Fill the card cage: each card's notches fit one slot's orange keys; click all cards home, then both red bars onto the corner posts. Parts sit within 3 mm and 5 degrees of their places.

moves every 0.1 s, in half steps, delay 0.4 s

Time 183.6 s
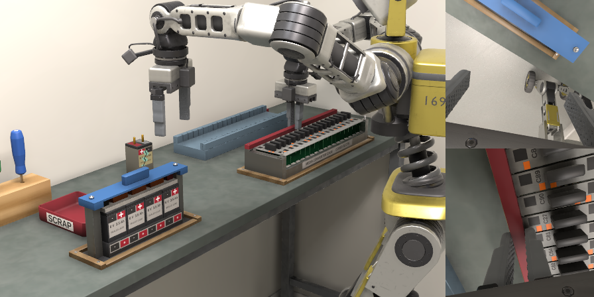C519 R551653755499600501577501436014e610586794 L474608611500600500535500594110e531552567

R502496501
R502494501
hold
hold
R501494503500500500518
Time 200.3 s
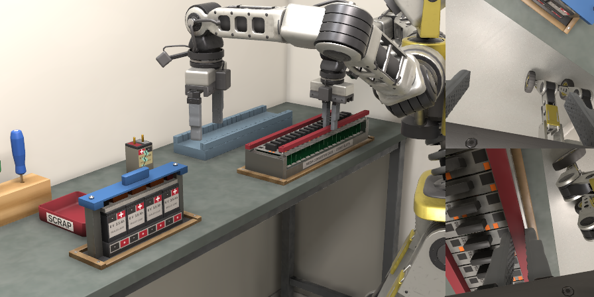C519 R574649740499600501577501436014e627585789 L492607603500600500533500594110e550552560

R500506500
hold
hold
hold
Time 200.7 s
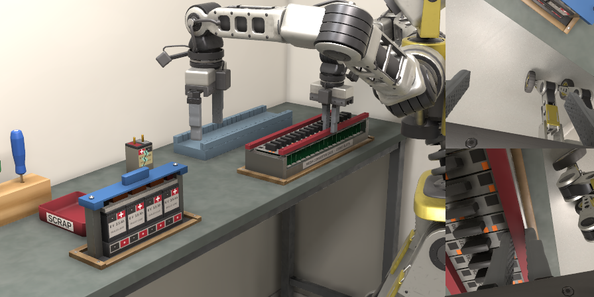C519 R574651740499600501577501436014e626586789 L492607603500600500533500594110e550552560

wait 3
R499508502
R500516500
R500522500
R500530500
R499530502
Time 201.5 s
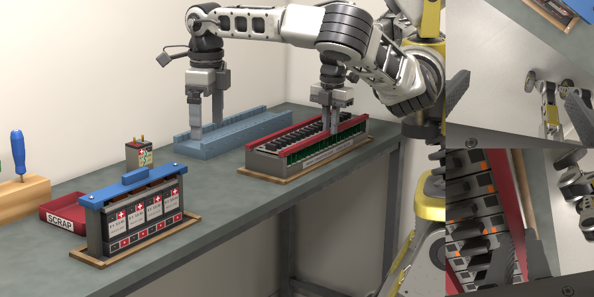C519 R574652740499600501577502436014e626586789 L492607603500600500533500594110e550552560

hold
R499520502
R499512502
R499510502
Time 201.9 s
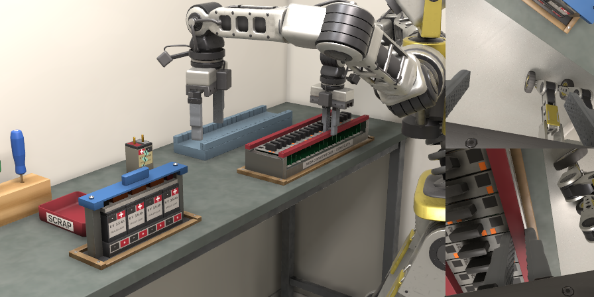C519 R574653740499600501577502436014e626587789 L492607603500600500533500594110e550552561

hold
hold
hold
R499502502
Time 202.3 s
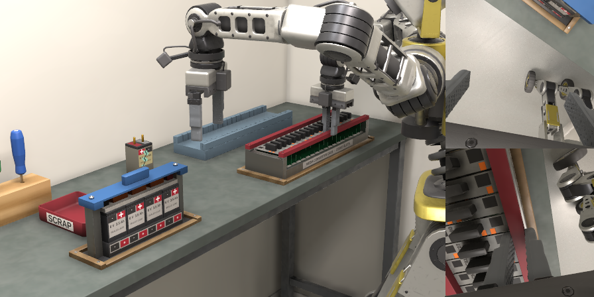C519 R574653740499600501577501436014e626587789 L492608603500600500533500594110e550552560

R499496502
R499494502
hold
hold
hold
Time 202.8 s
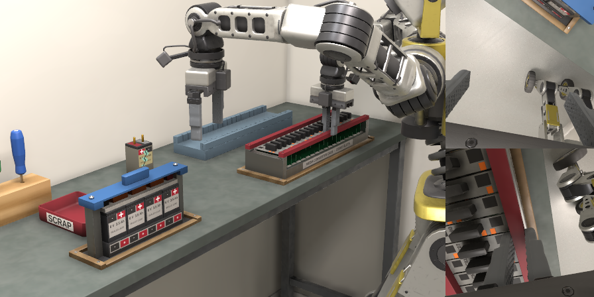C519 R574653740499600501577501436014e626587789 L492608603500600500533500594110e550552560

R499494502500500500518
hold
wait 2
R500484500500500500528
R500452500
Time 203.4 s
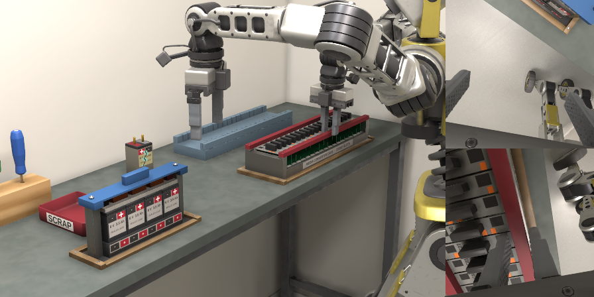C519 R574652740499600501577501436032e626587789 L492607603500600500533500594110e550552560

R493418503502500501500
R497398501500500500500e502468497
R500402500e501466496
R500414500e501468496
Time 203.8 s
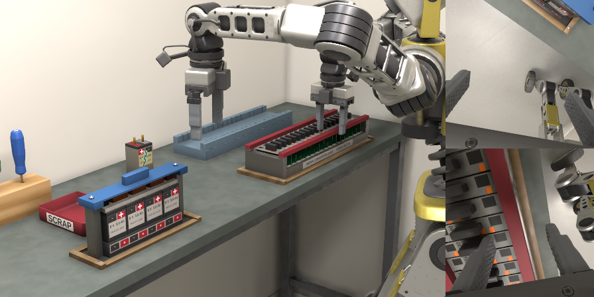C519 R574650740500600500577500436059e627586789 L492607603500600500533500594110e550552561

R500434500
R500454500
R500472500
hold
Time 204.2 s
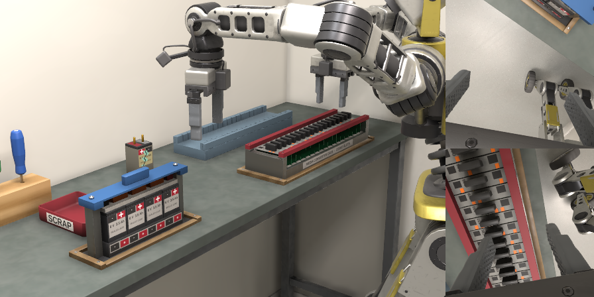C519 R574630740500600500577501436060e628580788 L492607603500600500533500594110e550552560

hold
hold
hold
hold
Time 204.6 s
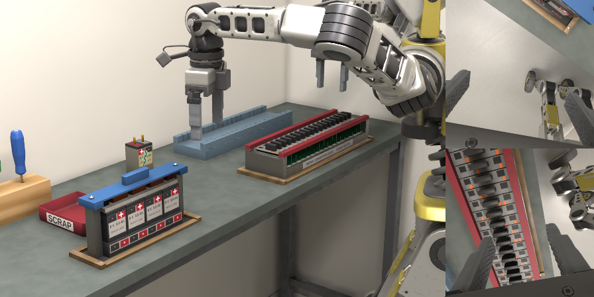C519 R574621740500600500577501436060e627577788 L492607603500600500533500594110e550552560

hold
hold
hold
hold
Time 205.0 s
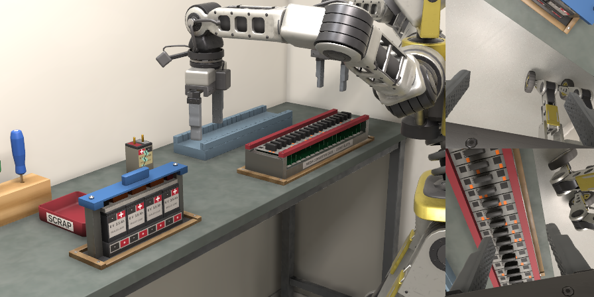C519 R574621740500600500577500436060e627577787 L492607603500600500533500594110e550552560

hold
hold
hold
hold
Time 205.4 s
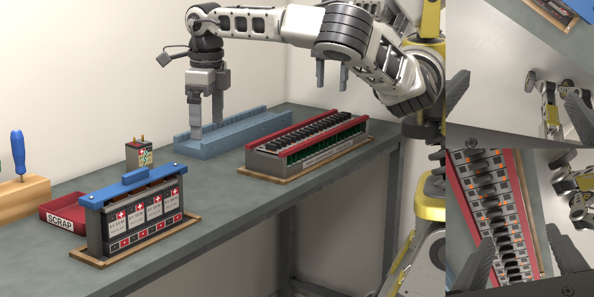C519 R574621740500600500577500436060e627577787 L492607603500600500533500594110e550552560

done
